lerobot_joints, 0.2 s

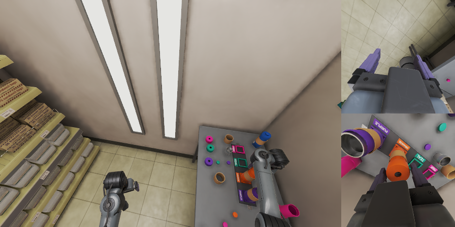R joints 11 17 30 74 73 -99 144, 345 -590 985, 0 0 -100, 94 35 0, 68. L joints 2 1 -13 101 5 -102 9, 432 167 1009, 0 0 -100, 0 -100 0, 94. Torso joints 667. Base. Head -15 48. Camera 236 -20 1798, 64 -17 -75, -25 -97 0
{"right_j1.pos": 11.2, "right_j2.pos": 16.6, "right_j3.pos": 29.9, "right_j4.pos": 74.4, "right_j5.pos": 72.5, "right_j6.pos": -98.7, "right_j7.pos": 144.2, "right_grip.pos": 72, "left_j1.pos": 1.7, "left_j2.pos": 0.6, "left_j3.pos": -13.1, "left_j4.pos": 100.7, "left_j5.pos": 4.6, "left_j6.pos": -102.3, "left_j7.pos": 8.5, "left_grip.pos": 100, "t1.pos": 666.6, "forward.pos": 0.0, "left.pos": 0.0, "turn_left.pos": 0.0, "pan.pos": -14.7, "tilt.pos": 48.2}

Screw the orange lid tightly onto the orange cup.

{"right_j1.pos": 10.4, "right_j2.pos": 15.8, "right_j3.pos": 31.0, "right_j4.pos": 76.0, "right_j5.pos": 67.5, "right_j6.pos": -98.4, "right_j7.pos": 137.0, "right_grip.pos": 72, "left_j1.pos": 1.7, "left_j2.pos": 0.6, "left_j3.pos": -13.1, "left_j4.pos": 100.7, "left_j5.pos": 4.6, "left_j6.pos": -102.3, "left_j7.pos": 8.5, "left_grip.pos": 100, "t1.pos": 666.6, "forward.pos": 0.0, "left.pos": 0.0, "turn_left.pos": 0.0, "pan.pos": -14.7, "tilt.pos": 48.2}
